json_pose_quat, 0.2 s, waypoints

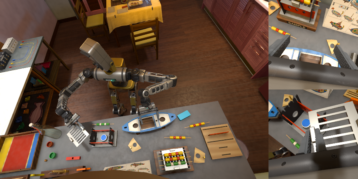R 526 -158 223, 38 60 -71, 85 -53 0, 11. L 426 378 285, 64 24 -73, 34 -94 0, 110. Base. Camera 725 452 1226, -49 -20 -85, -15 98 -15
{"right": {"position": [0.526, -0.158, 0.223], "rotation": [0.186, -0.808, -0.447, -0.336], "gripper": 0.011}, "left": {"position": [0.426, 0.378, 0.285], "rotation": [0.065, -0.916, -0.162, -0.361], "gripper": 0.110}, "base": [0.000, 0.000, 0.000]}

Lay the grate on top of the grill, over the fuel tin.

{"right": {"position": [0.514, -0.109, 0.224], "rotation": [0.230, -0.735, -0.559, -0.306], "gripper": 0.000}, "left": {"rotation": [0.062, -0.916, -0.161, -0.363]}}
